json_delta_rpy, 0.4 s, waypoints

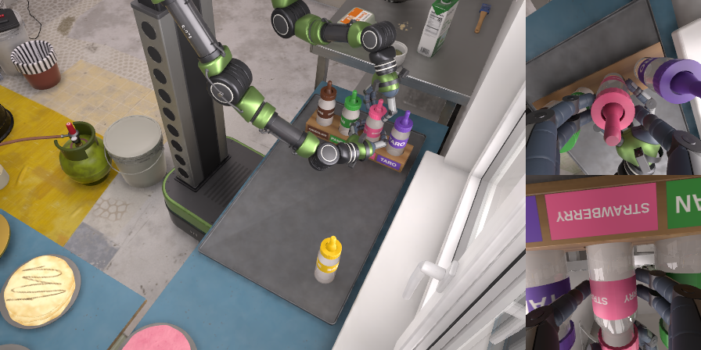R 600 100 100, -8 98 -20, -100 -8 0, 50, tips 0 -34 145, 12 33 147, -12 34 147. L 599 105 177, 0 0 -100, 90 -44 0, 47, tips 0 33 145, 12 -32 147, -12 -31 147. Base. Camera 892 -894 1137, -36 49 -79, 81 59 -1

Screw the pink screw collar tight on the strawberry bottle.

{"right": {"position": {"x": -0.1, "y": 0.1, "z": -0.4}, "grip": 0.26, "thumb": {"thumb_x": 0.0, "thumb_y": 23.5, "thumb_z": -7.3}, "index": {"index_x": 0.0, "index_y": -19.2, "index_z": -4.7}, "middle": {"middle_x": 0.0, "middle_y": -20.2, "middle_z": -5.1}}, "left": {"position": {"x": 0.4, "y": 0.3, "z": 0.1}, "rotation": {"roll": 0.0, "pitch": 0.1, "yaw": -26.1}, "grip": 0.23, "thumb": {"thumb_x": 0.0, "thumb_y": -21.3, "thumb_z": -6.1}, "index": {"index_x": 0.0, "index_y": 17.1, "index_z": -4.3}, "middle": {"middle_x": 0.0, "middle_y": 16.8, "middle_z": -4.2}}, "base": {"forward": 0.0, "left": 0.2, "turn_left": 0.0}}
